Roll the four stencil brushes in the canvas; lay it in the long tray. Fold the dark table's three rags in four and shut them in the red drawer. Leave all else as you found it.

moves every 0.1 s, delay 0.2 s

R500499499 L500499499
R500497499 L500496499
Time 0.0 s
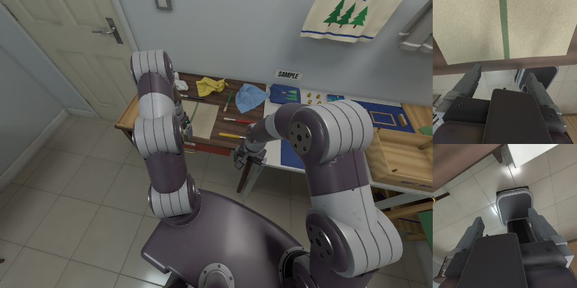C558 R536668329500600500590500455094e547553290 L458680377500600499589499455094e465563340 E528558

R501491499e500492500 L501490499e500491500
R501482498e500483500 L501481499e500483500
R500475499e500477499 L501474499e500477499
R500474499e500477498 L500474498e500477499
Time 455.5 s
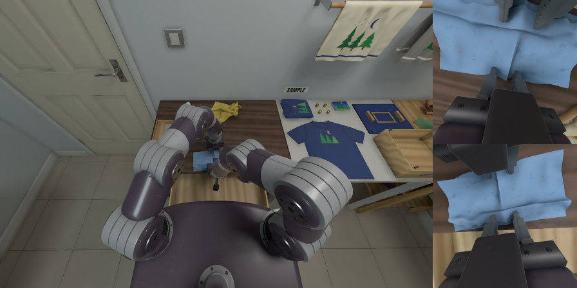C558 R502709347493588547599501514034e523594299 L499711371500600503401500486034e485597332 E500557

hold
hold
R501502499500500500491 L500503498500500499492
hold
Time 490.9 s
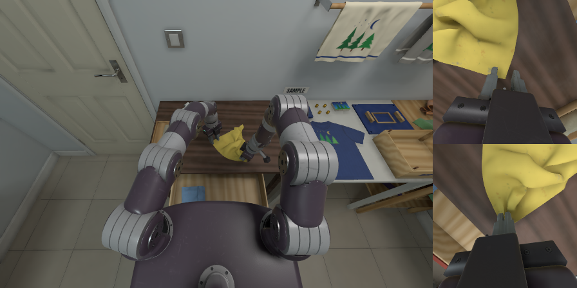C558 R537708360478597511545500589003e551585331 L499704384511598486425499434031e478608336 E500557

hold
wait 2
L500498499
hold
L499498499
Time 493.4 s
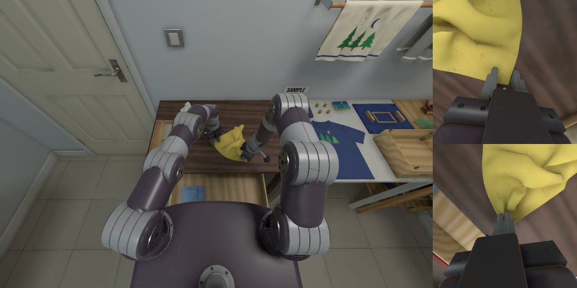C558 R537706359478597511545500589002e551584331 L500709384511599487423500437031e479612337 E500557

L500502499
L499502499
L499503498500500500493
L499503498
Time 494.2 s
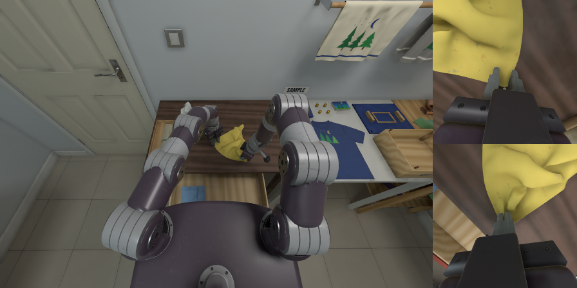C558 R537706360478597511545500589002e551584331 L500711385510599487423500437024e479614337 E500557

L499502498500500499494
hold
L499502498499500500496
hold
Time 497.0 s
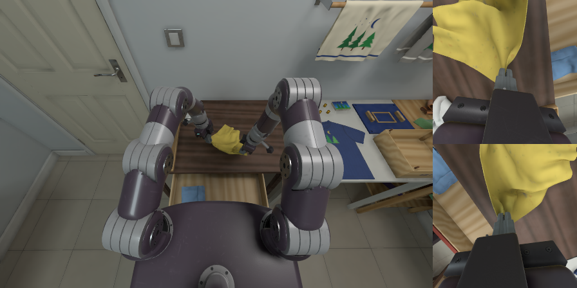C558 R534689359476597508532500595002e550569327 L491690374522597491461501408002e471583334 E500557

R492467492502491499500 L486466478502488498500
R491465490503490499500 L486464475502489499500
R491464490503489499500 L486463475503490500500
R492464490503489500500 L487462475503491500500
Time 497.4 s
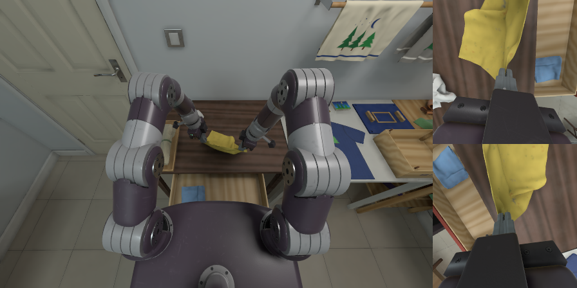C558 R532678357476597508522497598002e549559321 L487679367526597497478503402002e466567326 E500557

R493463490504490500500 L488462475503491499500
R494463489505492500500 L490462476504492499500
R495464488505493499500 L492463477505493500500
R496466488505494499500 L495466478505494500500
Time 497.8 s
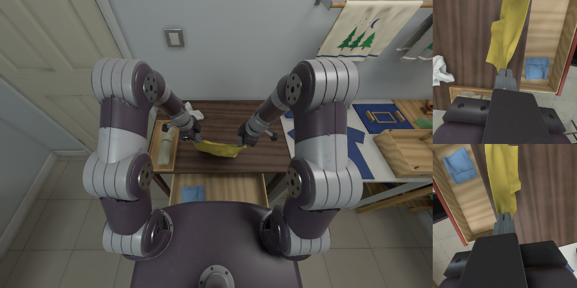C558 R529663354475596510507491599002e548548310 L481664357526596506492508401002e462551313 E500557

R497473490504495500500 L497473483504496500500
R498481493503497500500 L498480489502498500500
R499491497e500496491 L499490495501499500500e499490494
hold
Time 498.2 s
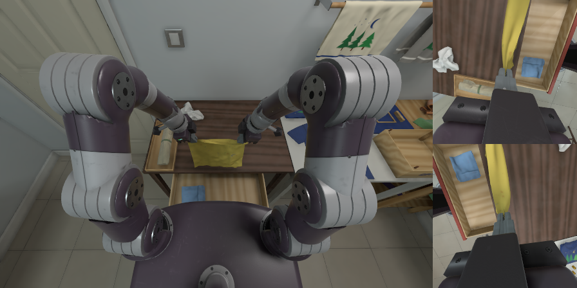C558 R527648349474595516498483599002e548539298 L479649348526595516502516401002e461540298 E500557

hold
hold
L500498499
hold
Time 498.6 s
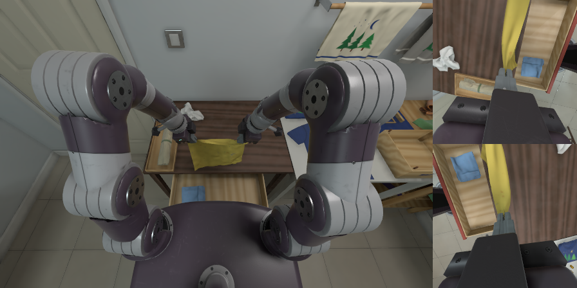C558 R527648349474595516498483599002e548539295 L479649347525595517502517401002e461538295 E500557

hold
R500499499
hold
hold
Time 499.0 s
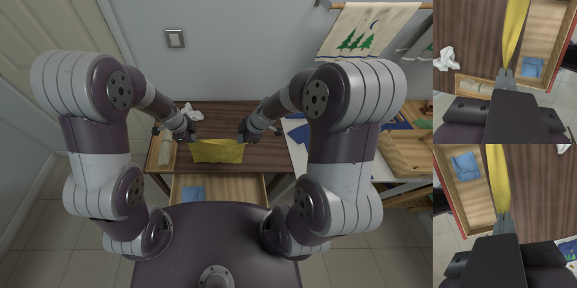C558 R527648349474595516498483599002e548539295 L479648348525595517502517401002e461538295 E500557

hold
hold
hold
hold
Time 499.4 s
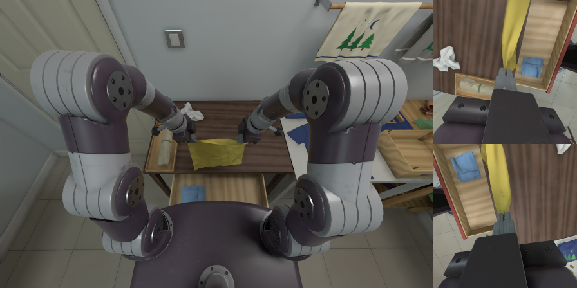C558 R527648349474595516498483599002e548539295 L479648348526595517502517401002e461538295 E500557

hold
hold
hold
hold
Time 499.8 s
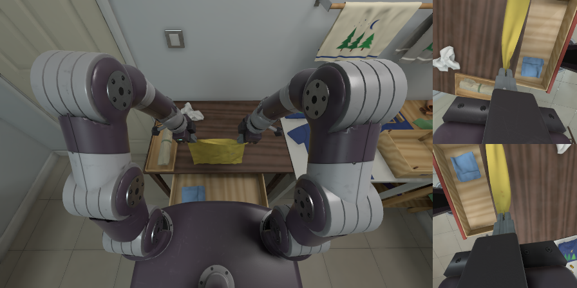C558 R527648349474595516498483599002e548539295 L479648348526595517502517401002e461538295 E500557

hold
hold
hold
hold
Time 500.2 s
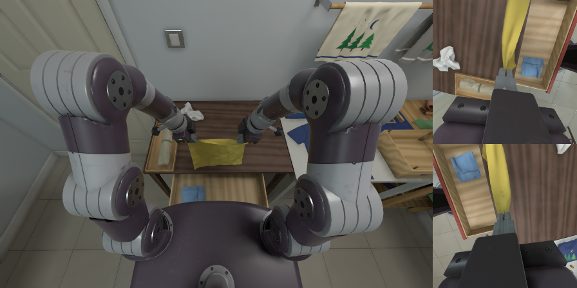C558 R527648349474595516498483599002e548539295 L479648348525595517502517401002e461538295 E500557

hold
hold
hold
hold
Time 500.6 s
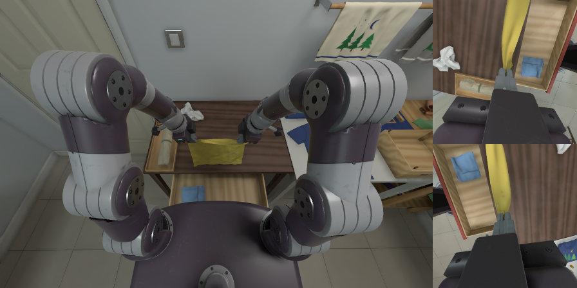C558 R527648349474595516498483599002e548539295 L479648348526595517502517401002e461538295 E500557

hold
hold
hold
hold
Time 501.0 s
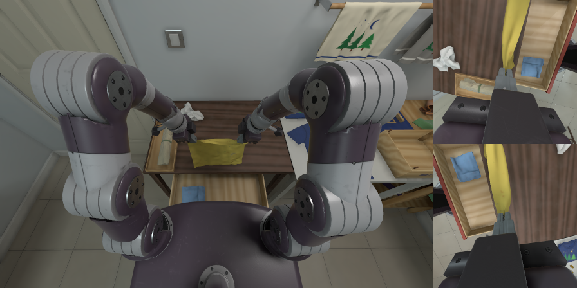C558 R527648349474595516498483599002e548539295 L479648348526595517502517401002e461538295 E500557

hold
hold
hold
hold
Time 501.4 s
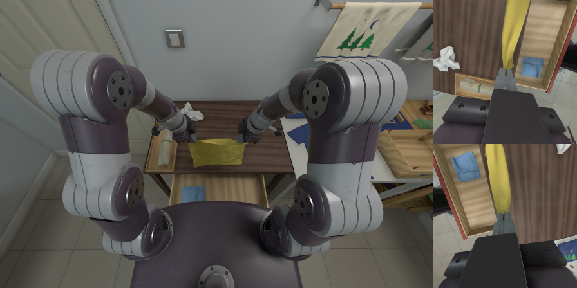C558 R527648349474595516498483599002e548539295 L479648348526595517502517401002e461538295 E500557

hold
hold
R501502499 L500502498
R501506498 L500506498
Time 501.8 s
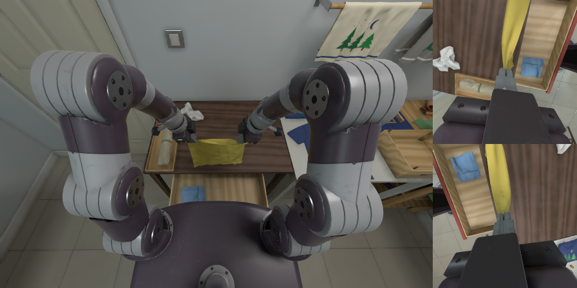C558 R527648349474595516498483599002e548539295 L479648348525595517502517401002e461538295 E500557

R501511500 L499511500
R500515503 L499515503
R500518509 L499518509
R500519514 L500519514
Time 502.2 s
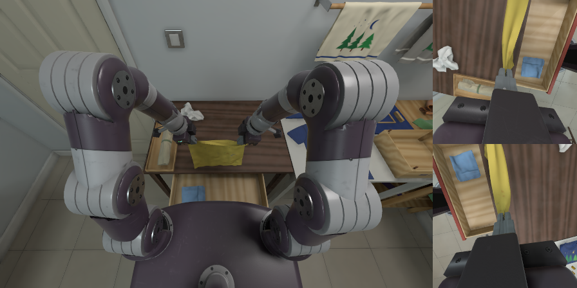C558 R527651349474595516498483599002e548540297 L479652348526595516502516401002e461539298 E500557

R501519519 L500520519
R501519522 L500520523
R500520524 L500520524
R500520524 L500519524
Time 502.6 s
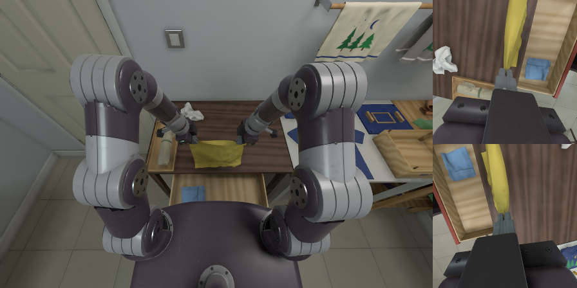C558 R527660356474595515498484599002e547546305 L478661354526595516502516401002e461545306 E500557

R500520524 L500520524
R500520524500500500500 L500520524500500500500
R501520524 L500521523
R501520524500500500500 L500521524500499500500
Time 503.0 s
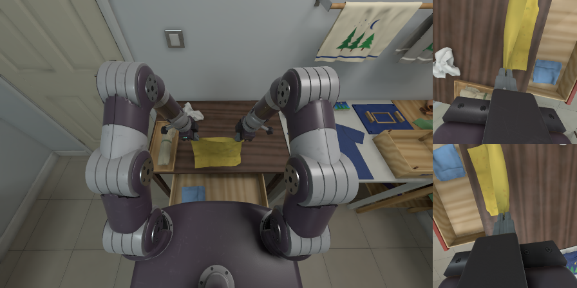C558 R527669366474595515498484599002e547555316 L478670364526595516502516401002e461554316 E500557

R500521524500500500500 L501520524500499500500
R500520524500500500500 L500520524500500500500
R501519523 L500520522500500500500
R501517520500500500500 L500517520
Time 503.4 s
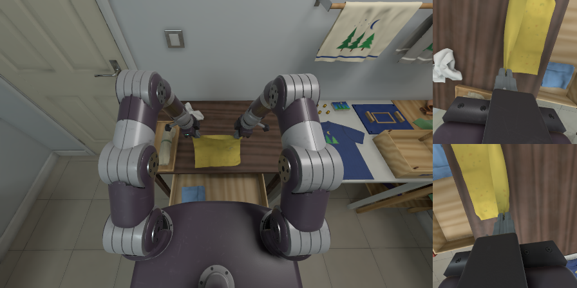C558 R527678376474596513497486599002e546565325 L478679374525596514502514401002e461565325 E500557

R500513516 L500513516500500500500
R500509510 L500508510
L500503504
R500500500 L500500500500499500500
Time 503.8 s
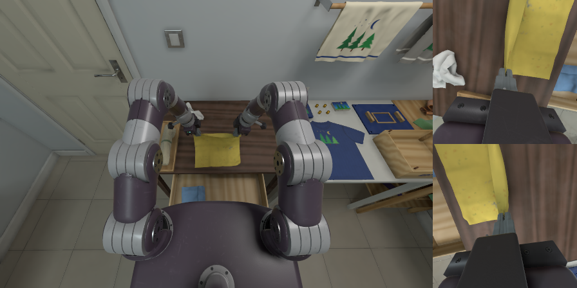C558 R527685383474596512497486599002e546575331 L478686382526596513502513401002e461575331 E500557

R500498499500500500500 L500499499
hold
hold
hold
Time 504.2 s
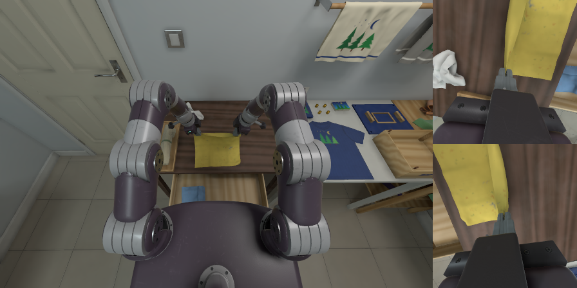C558 R527686384474596513497486599002e546577332 L478687383526596513502513401002e461576332 E500557

R500500495499500500500 L500500494499500500500
R501502489497499499500 L500500488497499501500
R501504482494499499500 L500501481495499501500
R501505477492499499500 L501503476493499501500
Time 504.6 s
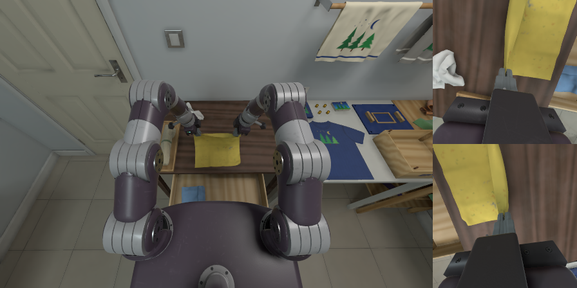C558 R527686383474596512497487599002e546577332 L478687382525596512502512401002e461576332 E500557

R501507474491498499500 L501506472491498501500
R500509474490498499500 L501509471490498500500
R501512474489498500500 L501513471490498500500
R501515476489499500500 L501515474490499500500
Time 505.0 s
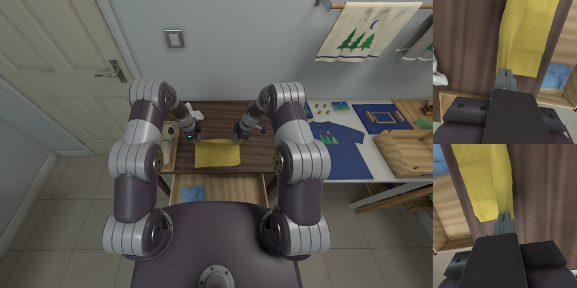C558 R527689374476597500495499600002e546577332 L478689372524597503505502400002e462575331 E500557

R501517478490499500500 L501517477490499500500
R501518481491499499500 L501519480490499500500
R501519484491499499500 L501519483491499499500
R501519487491499500500 L501519485491500499500
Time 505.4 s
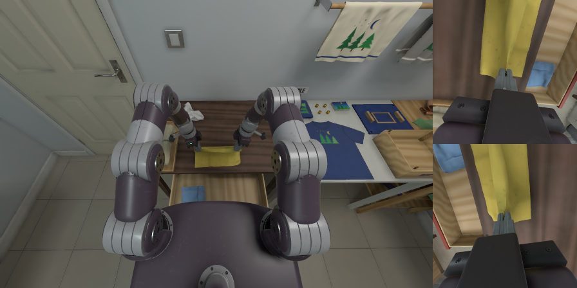C558 R528696365476596485493514599002e546581334 L479696362525596489507487401002e462579333 E500557

R501518489492500500500 L500518489492500500500
R501516491494500500500 L500517492494500500500
R500514494495500500500 L500514494495500500500
R500511496496500500500 L500511494496500500500
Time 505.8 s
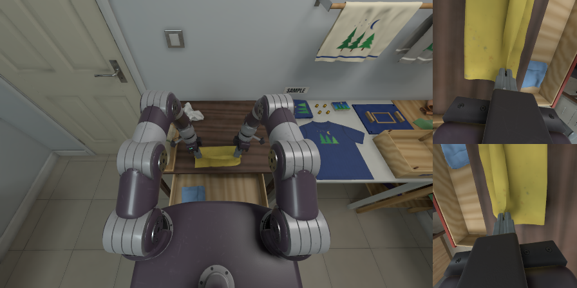C558 R529704360477594473493526596002e546590337 L480704357526594477507475403002e463588336 E500557

R500508497 L500508496
R500505497499500499500 L501505498499500500500
R500502498
L500500499
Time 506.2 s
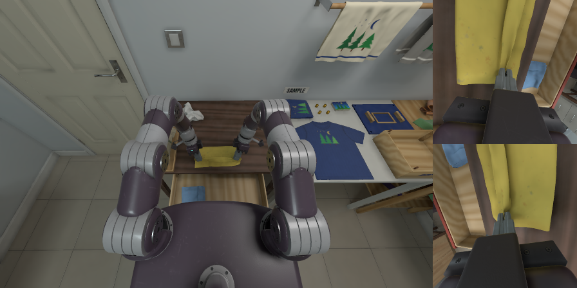C558 R529708359478592469493530595002e546596338 L480708355526593473507470405002e463593337 E500557

hold
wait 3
R500499497500500500510 L500499497500500500510
R500498495500500500515 L500498495500500500515
R501498494 L500497494
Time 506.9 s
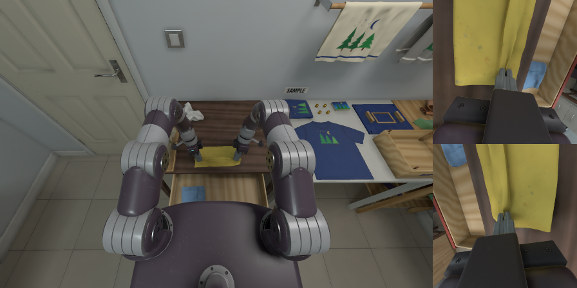C558 R529709358478592469493531595002e545597339 L480709355526593472507470405002e463594337 E500557

R501498494500500500508 L500497494499500500508
R500497494 L500498494
R500497495500500500509 L500498494500500500509
R500497494 L501498494
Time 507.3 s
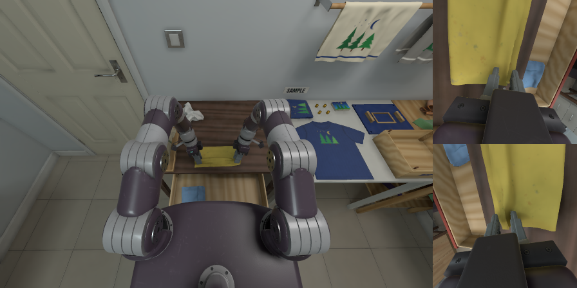C558 R529709356478592469493531595025e545596338 L480708353526592472507469405025e463593337 E500557

R500497494 L501497495
R500496495 L500496495
R500495495 L500494494
R500490494 L500490494
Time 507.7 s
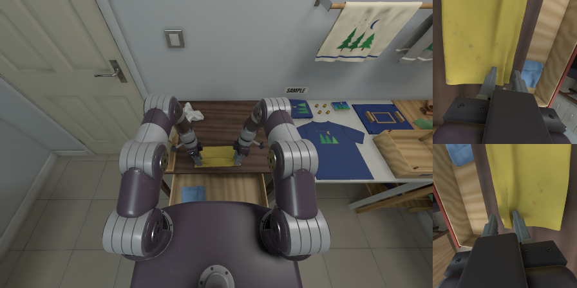C558 R529707354478592469493531595034e545594338 L480708351526593472507470405034e463592337 E500557

R500485494 L500485495
R500480496 L500480496
R500478498 L500478498
R500478499 L500478499
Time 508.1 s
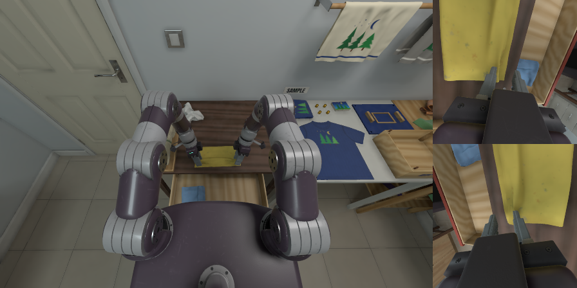C558 R529703352478592469493531595034e545590336 L480703349526593472507470405034e463588335 E500557

R500481499 L500481499
R500489499 L500489499
L500496499
R500499499
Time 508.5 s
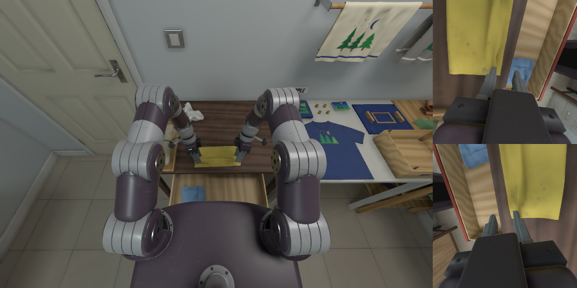C558 R529695353478593469493530595034e546583334 L480695349526593472507470405034e463580333 E500557

hold
hold
R499499499501502500500 L501499501501502500500
R497499500503505500504 L503499505503505500503
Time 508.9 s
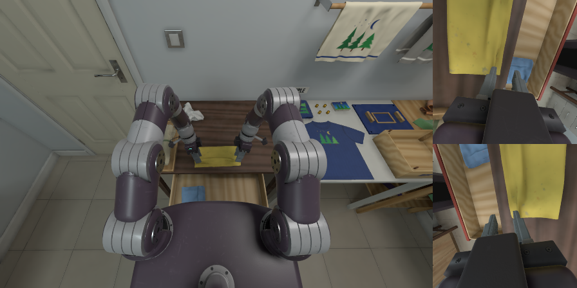C558 R529695352478592468493531595034e546582334 L480695349526592472507469405034e463580333 E500557

R494498500505508500500 L505499510505509501500
R491498500506511500503 L506499514507511502504
R490498500507513500500 L507498517508513503500
R490498500508514500503 L507498519509514503503
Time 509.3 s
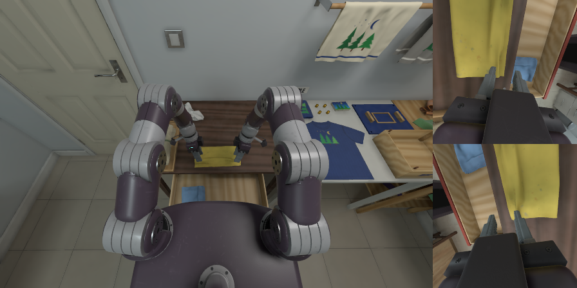C558 R527694353476594475501526597041e545580333 L482695352522594474498474403041e464580333 E500557

R490498500508514500500 L508498519509515502500
R491498500508513500500 L507499517508514502500
R495499500505509499500 L505499510506509501500
Re499502493 L502499503e502500501
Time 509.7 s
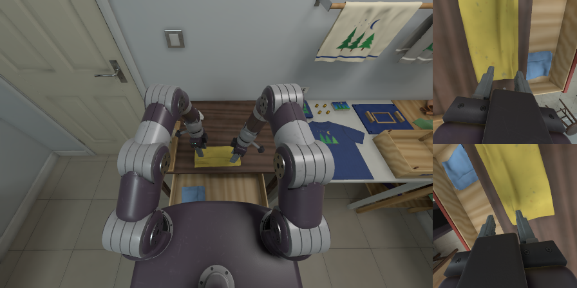C558 R523694353473596491521516597044e544576330 L484694361514597482479485403044e469580333 E500557

Re501506490 Le501498502
Re502507488 Le500500503
Re502508488 Le501500502
R500499499500500500503e502508487 Le500500501
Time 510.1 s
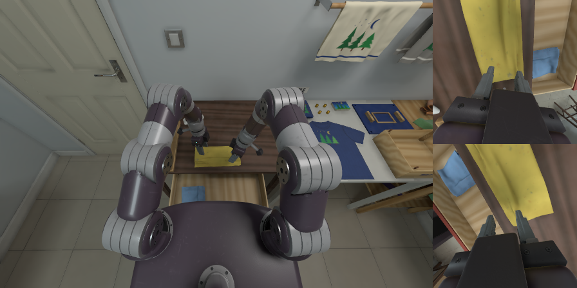C558 R522694353473596495526512596044e543576326 L485694362513598485474489404044e471580333 E500557

R497498499502505500500e500503489 L502499504502505501500
R493499499504511500500 L505499510504511502500
R490499498505515500500 L508499512505515501500
R490499497505516501500 L509500510505517501500
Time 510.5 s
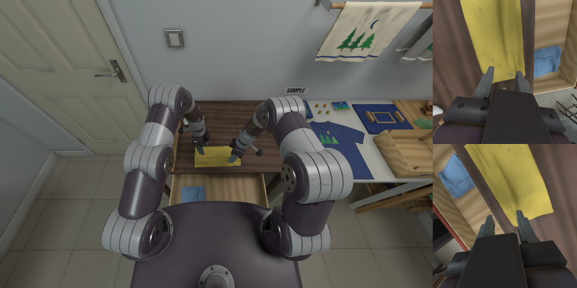C558 R522694353473596498531511595047e544578321 L486694364511598486469490405044e471580333 E500557

R490500497504516501500 L508501508504517501500
R491500497504517501500 L508501507504517500500
R491500497504517501500 L508501507504517500500
R491500497504517501500 L508500507504516500500
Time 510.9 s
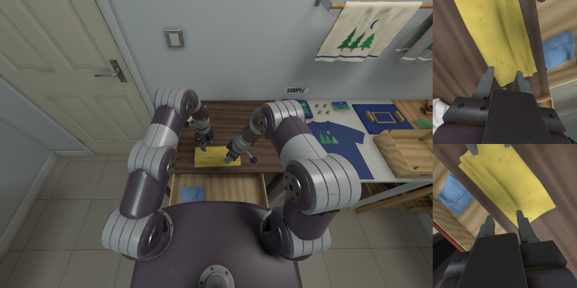C558 R518694352473596510552505585047e541577316 L489695369507599489448495415044e475582333 E500557

R491500497503516501500 L508500507504516501500
R491500497503516501500 L509501508504517501500
R491500497504517501500 L509502507503517500500
R491502497504517501500 L508502506503517500500
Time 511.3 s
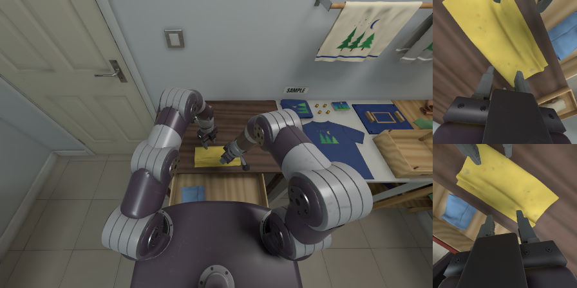C558 R514694352475595520569502572047e538577309 L492695372505600493431498428044e478583333 E500557

R492504499504516501500 L508504504503516501500
R492506499503516501500 L509506504504516501500
R493507499503517501500 L509508503503516501500
R493508500503517501500e490510496 L508508502503517501500
